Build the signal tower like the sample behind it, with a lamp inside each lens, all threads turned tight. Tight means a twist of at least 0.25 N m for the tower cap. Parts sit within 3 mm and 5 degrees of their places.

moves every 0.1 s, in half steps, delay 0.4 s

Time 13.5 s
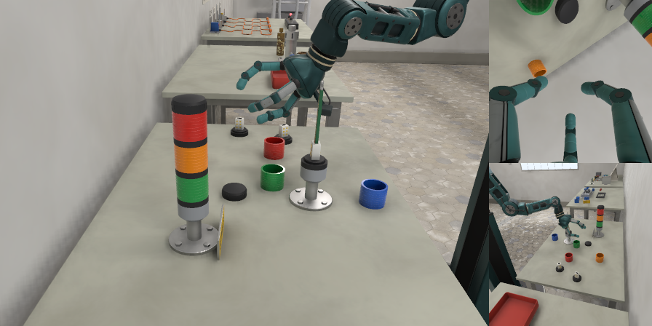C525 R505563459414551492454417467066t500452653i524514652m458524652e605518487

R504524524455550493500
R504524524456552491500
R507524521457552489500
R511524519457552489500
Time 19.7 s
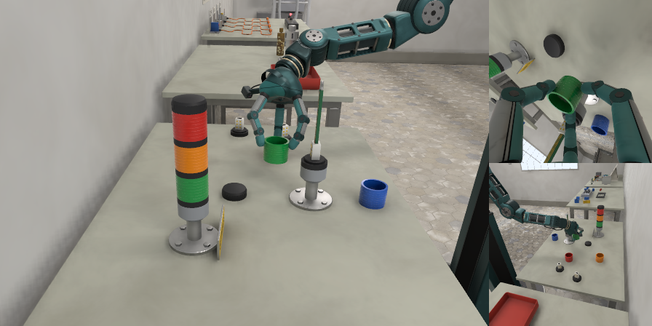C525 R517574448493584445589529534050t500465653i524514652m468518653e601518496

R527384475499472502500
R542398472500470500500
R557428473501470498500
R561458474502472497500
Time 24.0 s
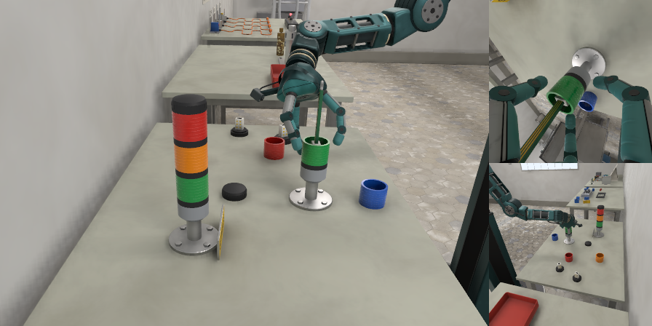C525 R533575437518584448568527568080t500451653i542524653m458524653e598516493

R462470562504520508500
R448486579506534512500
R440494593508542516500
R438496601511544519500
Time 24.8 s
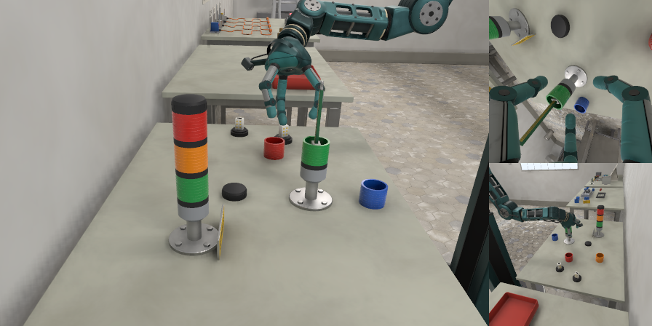C525 R520566460496587451580532550080t500451653i542524653m458524653e603519501

R462480613513542523500
R468474615514542524500
R477472614516540525500
R483470609514536524500
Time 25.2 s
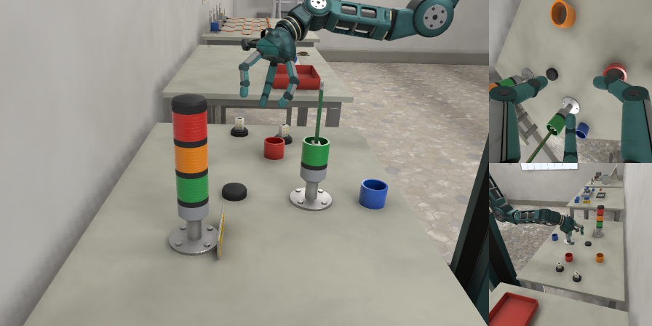C525 R509564484468588465587542526080t500451653i542524653m458524653e609521504

R490472594514530521500
R494476579512526517500
R497484556509518512500
R500490536507512508500
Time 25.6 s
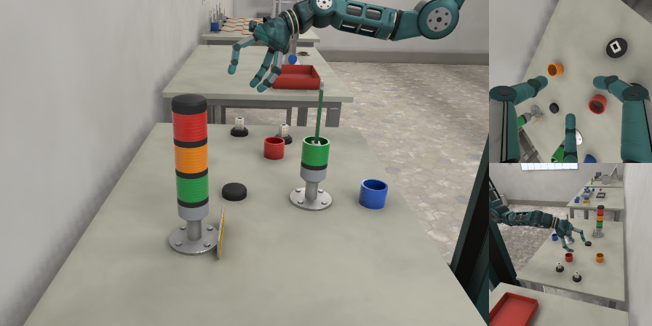C525 R502558509446583486583555505080t500451653i542524653m458524653e614522506

R501494518
hold
hold
hold
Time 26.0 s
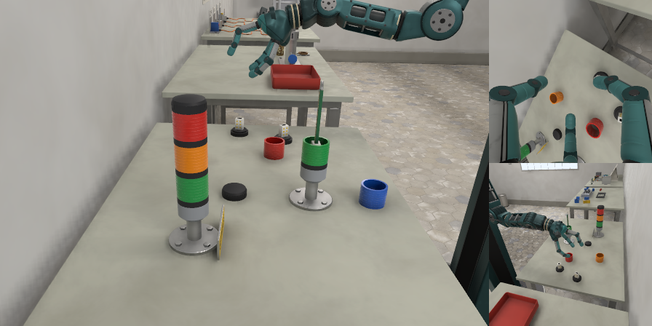C525 R501553524436577501577564496080t500451653i542524653m458524653e616523506

R498504499
R500514500e500512500
R500528500e500528500
R500542500e500540500
R500550500e500542500
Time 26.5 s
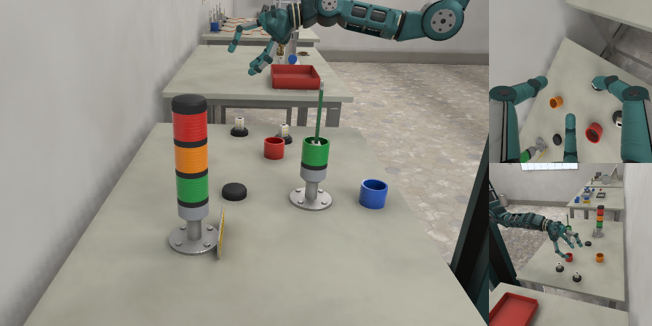C525 R501553526436576504576565496080t500451653i542524653m458524653e616523506

R500550500e500542500
R500544500e500542500
R500540500e500542500
R500540500e500542500
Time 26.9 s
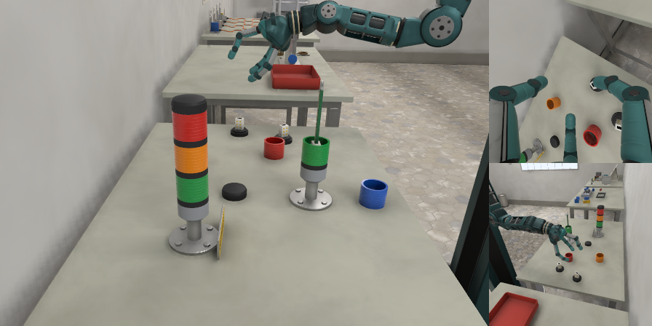C525 R501560526436576504576564496080t500451653i542524653m458524653e616530506

R500540500e500542500
R500542500e500542500
R500544500e500542500
R500542500e500542500
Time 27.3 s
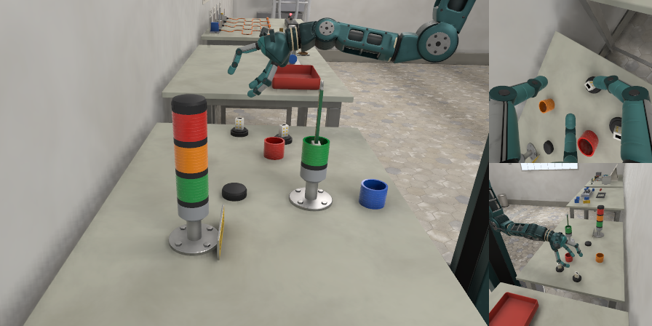C525 R501569526436576504576564496080t500451653i542524653m458524653e616539506

R500540500e500542500
R500536500e500542500
R500528500e500542500
R500514500e500526500
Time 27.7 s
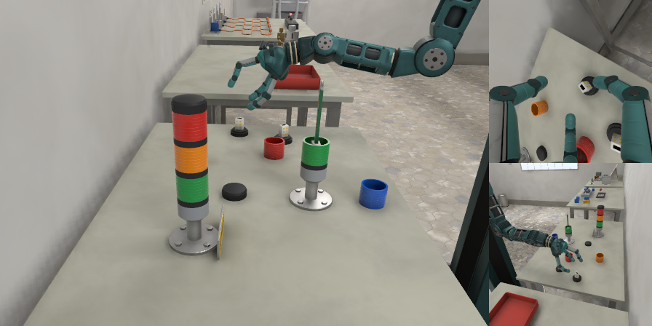C525 R501579526436576504576565496080t500451653i542524653m458524653e616547506

R500504500
hold
hold
hold
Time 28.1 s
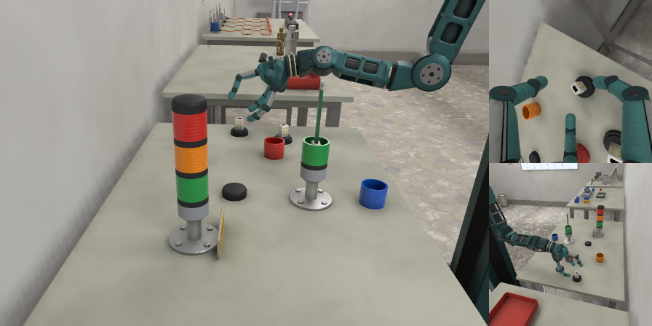C525 R501585526436576504576565496080t500451653i542524653m458524653e616555506

R494510501t500504500i497498500m503498500
R487520500t500510500i492495500m508495500
R482528501t500512500i490494500m510494500
R479530501t500502500i498499500m502499500
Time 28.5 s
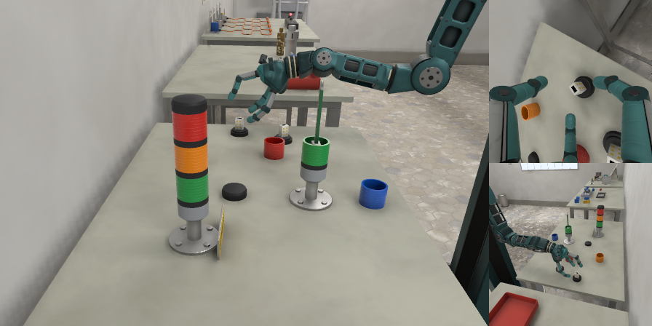C525 R501585526436576504576565496080t500451653i542524653m458524653e616555506

R482526501t500511497i487492496m513492496
R487518500t500503500i498499500m502499500
R494510501t500507499i493496499m507496499
Rt500515496i482490494m518490494
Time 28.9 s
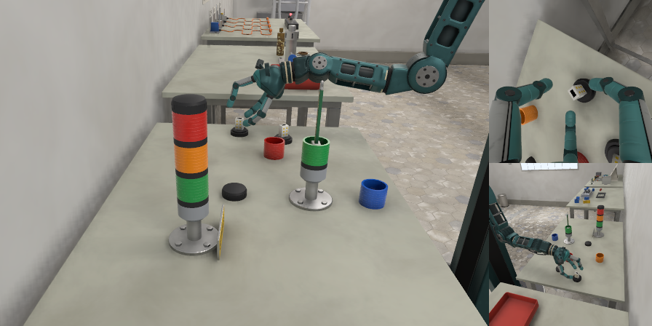C525 R498591526436576503576564496062t500461653i534520653m465520653e612554507

Rt500499501i501501501m500500501
Rt500495501
hold
hold
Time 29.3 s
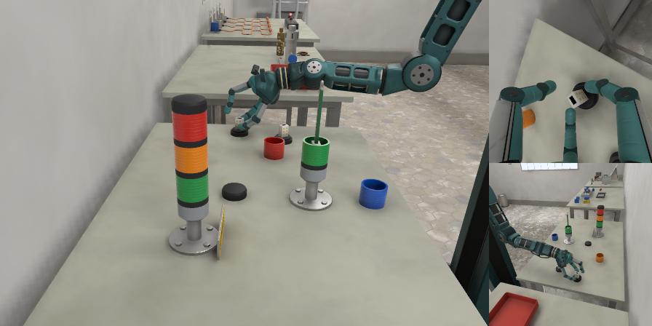C525 R496593526436576503576564496044t500469651i526515651m474515651e611554507

Rt500492500i495497500m506497500
Rt500476500i490494502m510494502
hold
Ri489494500m511494500
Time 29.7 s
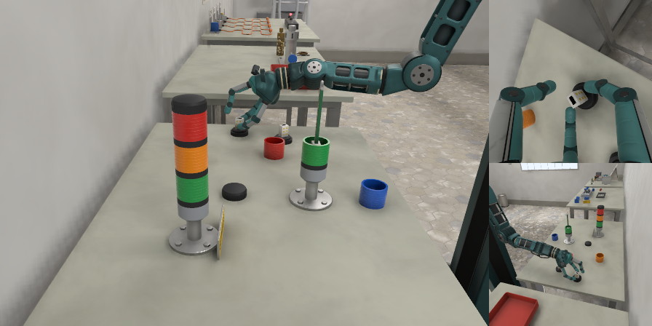C525 R496593526436576504576564496053t500465652i530517653m471517653e611554507

Ri489494498m510494498
hold
hold
Ri494496498m505497498
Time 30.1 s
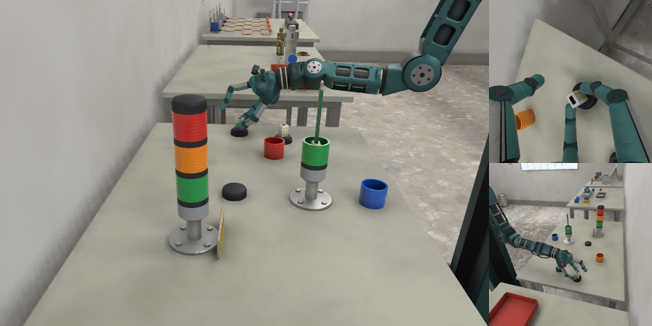C525 R496593526436576504576564496053t500442652i521512654m480511654e611554507

Ri491495497m508496497
Ri489494496m510494496
Ri488493495m512493496
Ri487492493m514492494
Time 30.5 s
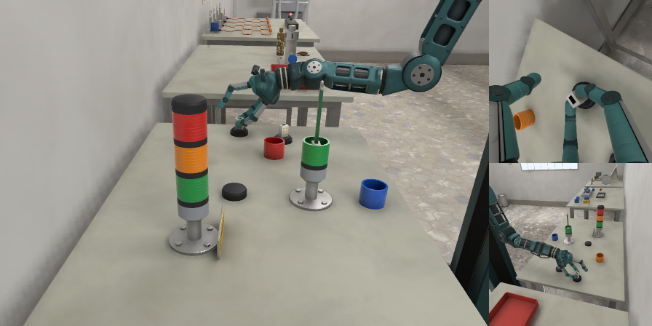C525 R496593526436576504576564496046t500441652i515509653m485509653e611554507

R498498499i486492492m516491493
R497484490498496499500
R496468479500492497500
R492456458499484494500
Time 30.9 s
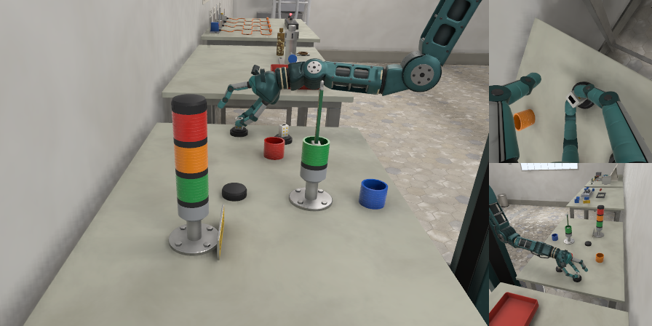C525 R496593526436576504576564496044t500441652i514508654m486508654e611554507

R487446436498476493500
R483436415495468493500
R483430402494460495500
R488426396495456496500
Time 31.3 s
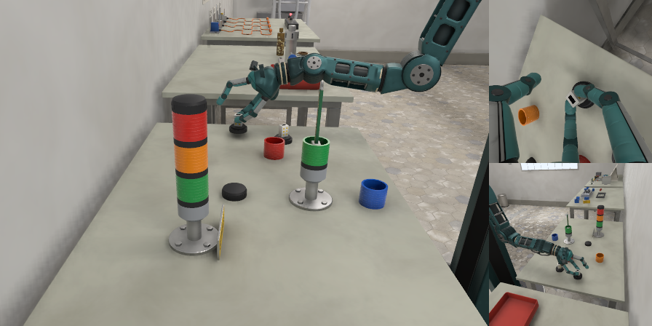C525 R495588521437578499578563500044t500441652i514508654m486508654e610554507

R493424395495456496500
R502424397494454498500
R509422398494452501500
R518422400496452502500
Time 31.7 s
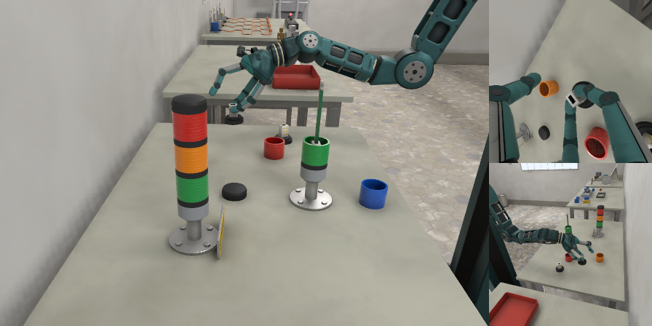C525 R492573501443580481577560520044t500441652i514508654m486508654e602551506

R525424400498450503500
R534426402496448505500
R544428405496446505500
R553432410498444503500
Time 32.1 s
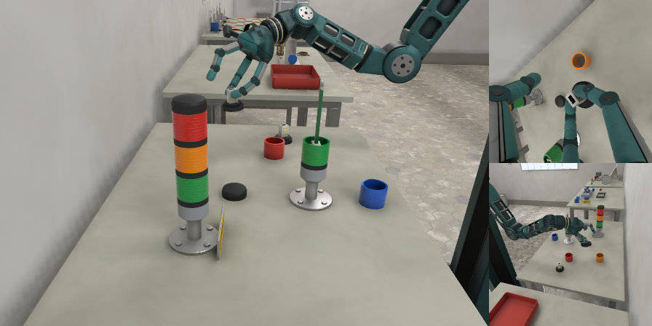C525 R493557479453579461567561543044t500441652i514508654m486508654e593547505

R558436416499444504500
R566442422498444506500
R572448427499444504500
R576456435499444504500
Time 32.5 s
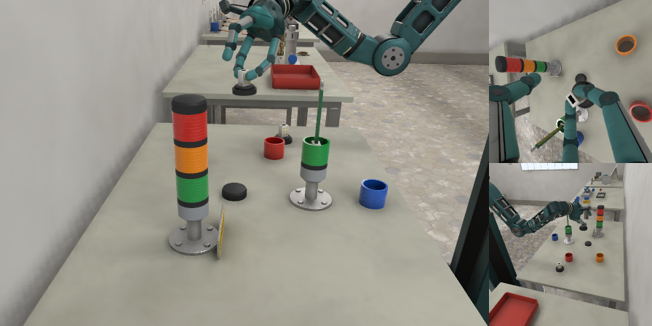C525 R501544460467577446547563562044t500441652i514508654m486508654e587543502

R580464441499446502500
R578476449499448502500
R572486460500454500500
R554498474501466498500
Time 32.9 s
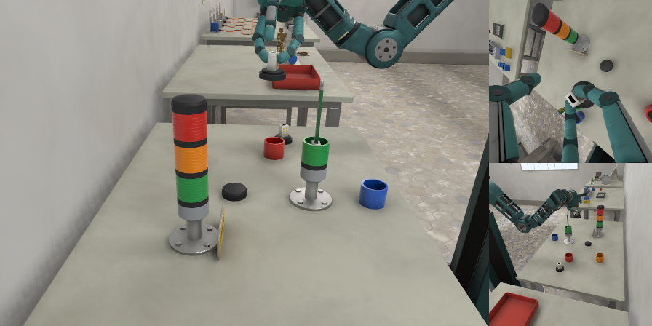C525 R517531442491577436512564576044t500441652i514508654m486508654e578537497

R535504484501478498500
R518504494498488499500
hold
hold
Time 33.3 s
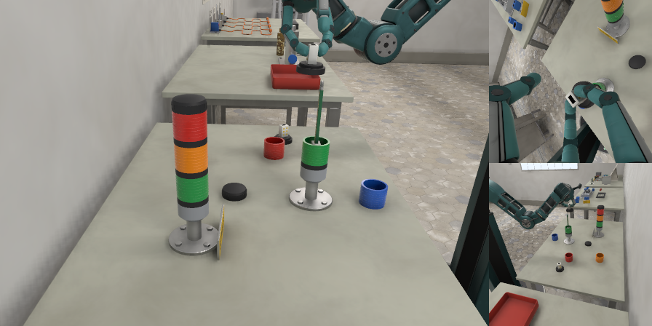C525 R533527433511577437487564576044t500441652i514508654m486508654e576534492

hold
R502502501501508498500
R500502503501514496500
R500506503501514496500
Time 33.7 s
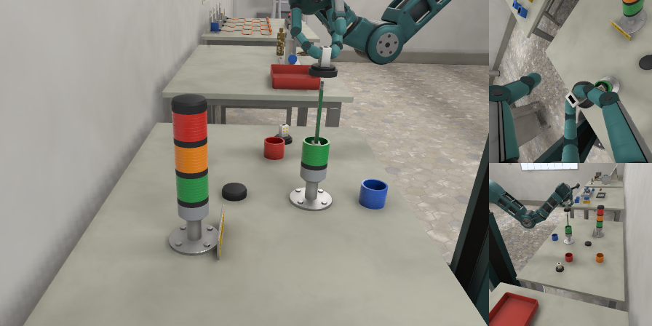C525 R535528432514576437483564574044t500441652i514508654m486508654e576534491

R500508503500512497500
R502516501
R500520500
R500524500
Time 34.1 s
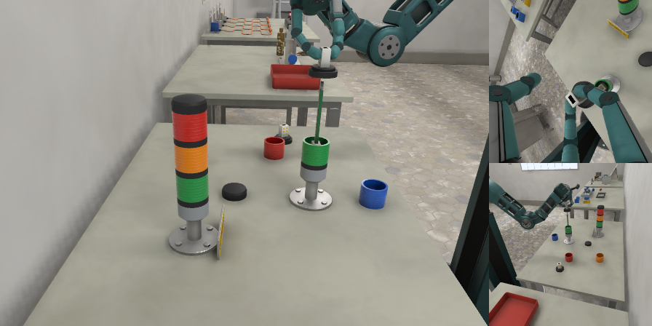C525 R535529432512576437490564576044t500441652i514508654m486508654e578536492

R500526500
R500528500
R500532500
R500548500
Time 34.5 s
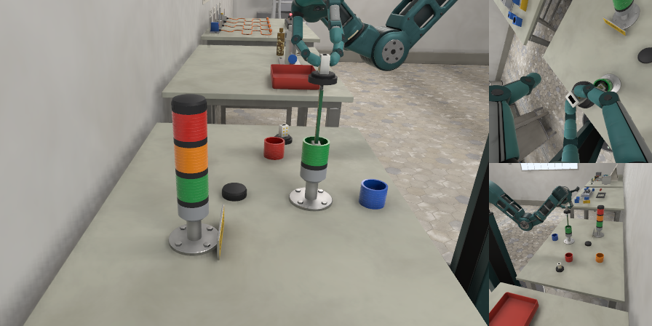C525 R535533432510576436492565576044t500441652i514508654m486508654e581538492

R500564500
R500576500
R500578500
R502564501
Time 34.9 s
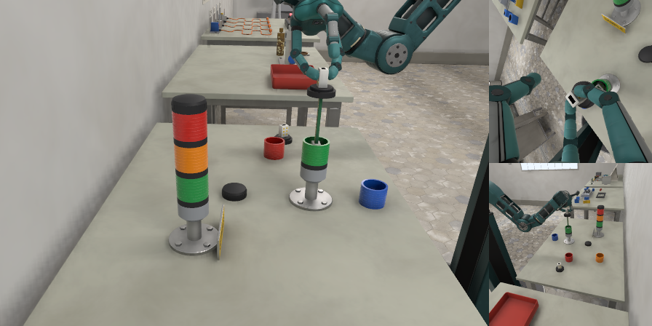C525 R535540432510576436492565576044t500441652i514508654m486508654e584541493

R502544501
R499528502
R499520502
R500510500
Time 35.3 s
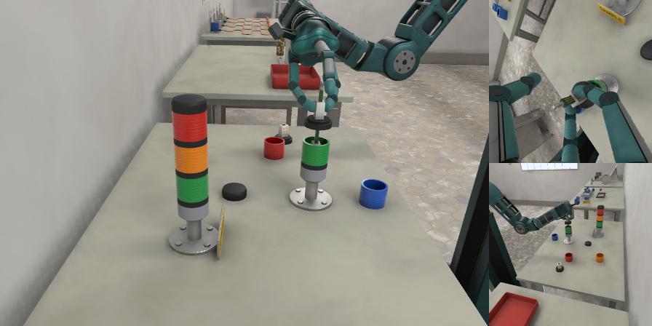C525 R535556432510576436492565576044t500441652i514508654m486508654e589544494

hold
hold
Ri510506500m490506500
Ri511506500m489506500
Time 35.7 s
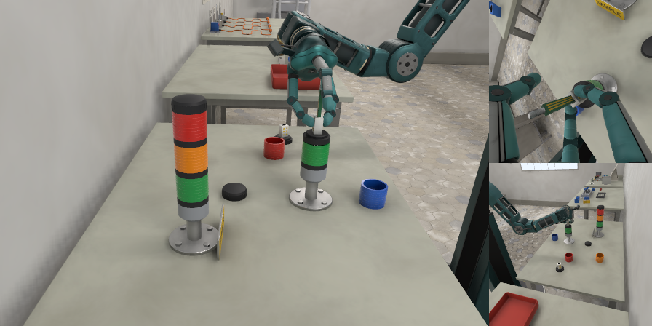C525 R535560432510576436492565576044t500441652i514508654m486508654e590545494

Ri509505498m491505498
Ri512507499m489506499
Ri513508500m488507500
Ri515509501m486508500
Ri514508500m486508500
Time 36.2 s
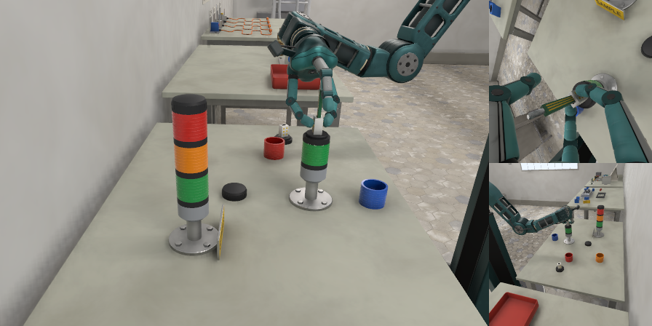C525 R535560432510576436492565576054t500441652i521512653m480512654e590545494

Rm490506499
hold
hold
hold
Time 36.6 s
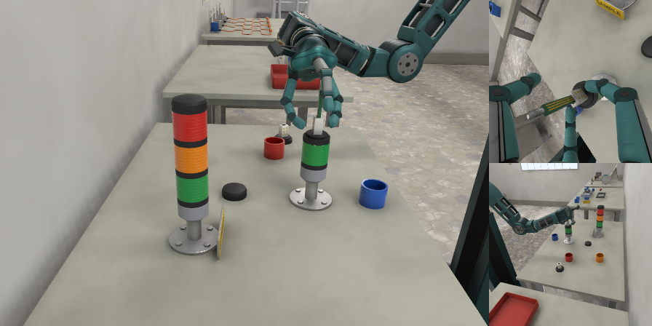C525 R535560432510576436492565576072t500441652i533519653m469518654e590545494

hold
R500484500
R500464500
R500444500
R496440502501502498500
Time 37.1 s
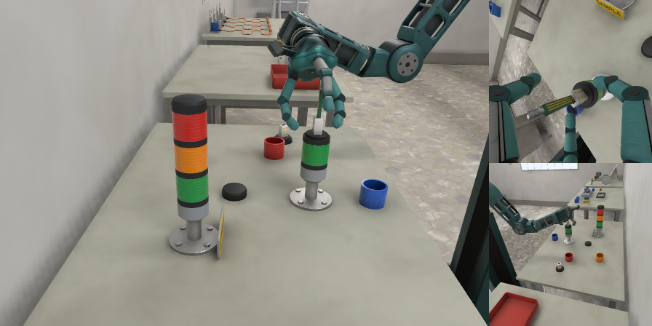C525 R535560432510576436492565576087t500441652i542524653m459524653e590545494

R475460516501514496500
R451492533502530491500
R427524547503544490500
R411546555503554490500
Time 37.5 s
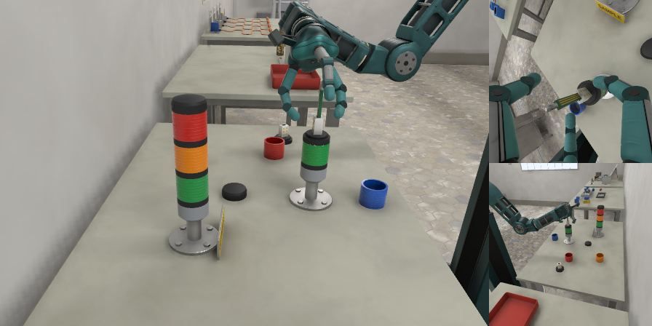C525 R535553432510576436492565576087t500441652i542524653m459524653e589544494

R406558558502558491500
R406562558503558492500
R406564561504558495500
R408562562503558500500
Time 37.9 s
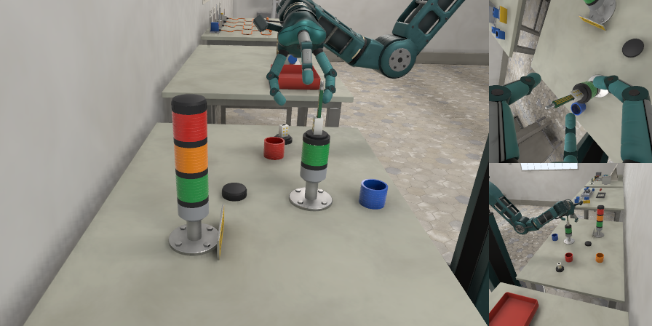C525 R523552440499577436515563576087t500441652i542524653m459524653e587543497

R408562565505560504500
R410560566508560506500
R413558569508558509500
R417554567507556513500
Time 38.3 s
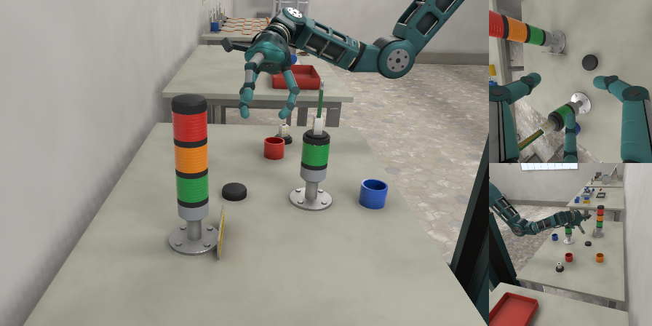C525 R503565453478579442548560564087t500441652i542524653m459524653e588544500

R429548561509550515500
R444542552509542512500
R462534536507530508500
R474526520503518505500
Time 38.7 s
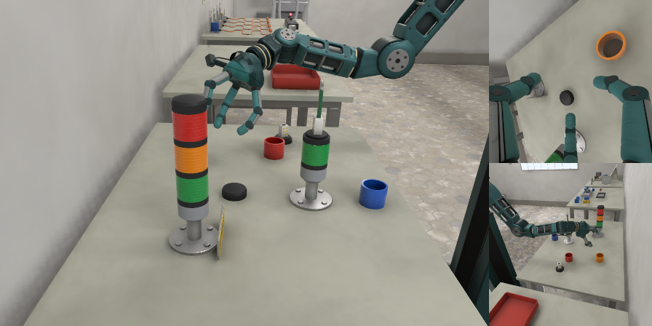C525 R484577468454579460568560541087t500441652i542524653m459524653e588544500

R487514507
R496506502502502501500
hold
hold
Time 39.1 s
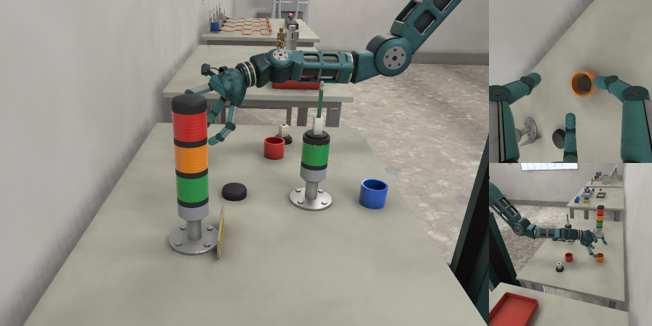C525 R473585478441577477573564526087t500441652i542524653m459524653e585542499

R495508496
R489518494
R483528492
R481532492502500501500
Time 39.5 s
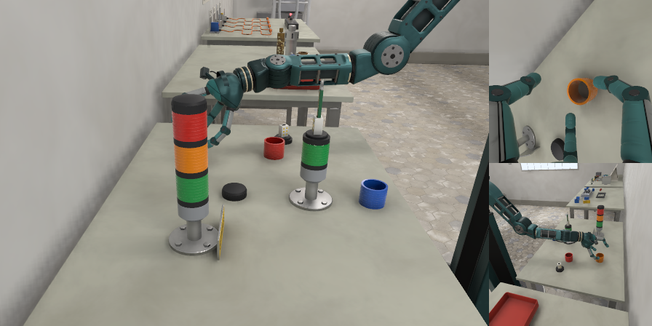C525 R472586479439577479573564525087t500441652i542524653m459524653e584541499

R484526495
R488518499
R493508499
hold
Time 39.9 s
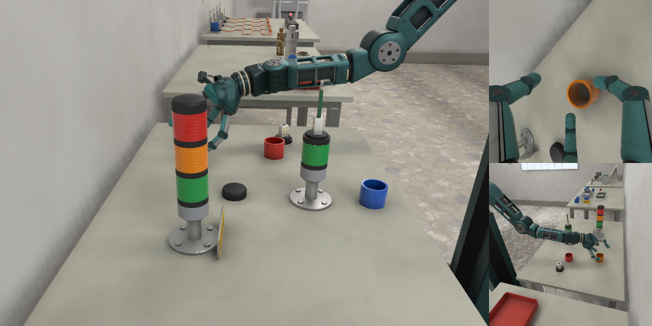C525 R469590478439577479573564525087t500441652i542524653m459524653e579537498

hold
hold
Ri492495500m509495500
Ri488493500m511494500
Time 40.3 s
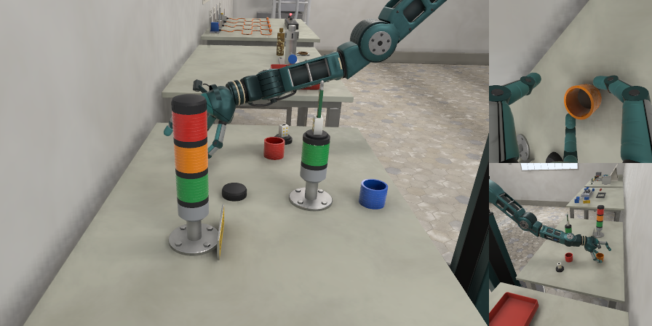C525 R467594477439576479572564525087t500441652i542524653m459524653e575534498

hold
hold
Rm503498500
Ri495497499m506497499
Ri493496498m508496498
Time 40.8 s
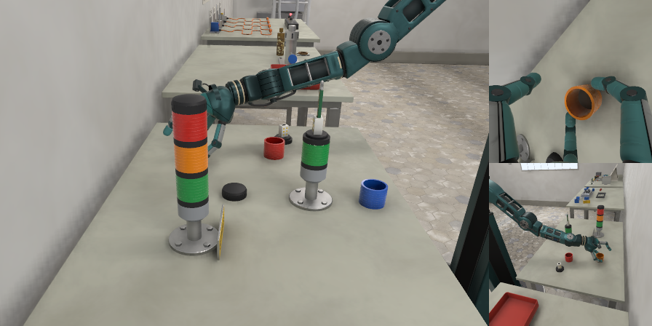C525 R467594477439576479572564525075t500441652i534520653m466520653e575534498

Ri492495498m509495498
Ri490494497m510494497
Ri489494497m511493497
Ri488493496m512493496
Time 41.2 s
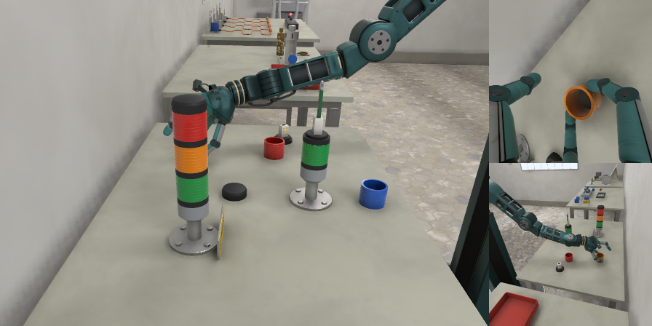C525 R467594477439576479572564525072t500441652i532518653m468518653e575534498

hold
R501498498
R504482495500498500500
R509466489499496502500
R519454479498492503500
R532452466498486503500
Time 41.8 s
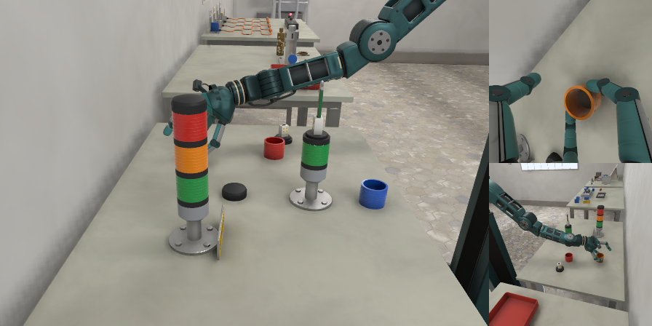C525 R467594477439576479572564525071t500441652i531518653m469518653e575534498

R541444454499482502500
R554432441498476499500
R562418434498472496500
R563410433498470496500
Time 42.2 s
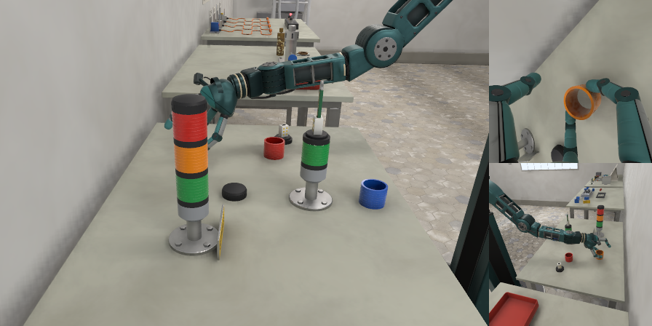C525 R469586474439575476570566528071t500441652i531518653m469518653e583540498

R564404435498470499500
R564404438498472499500
R566404442498474499500
R569404445499474502500
